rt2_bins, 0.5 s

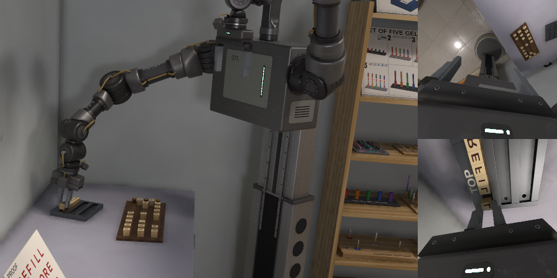R 539 -484 799, 9 -13 -99, -59 79 -16, 21. L 299 105 1378, 0 0 -100, 0 -100 0, 110. Camera 1383 1297 1562, -63 -74 -24, -77 63 8

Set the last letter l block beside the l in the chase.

0 123 125 122 142 137 128 255 128 128 128 128 128 128 0
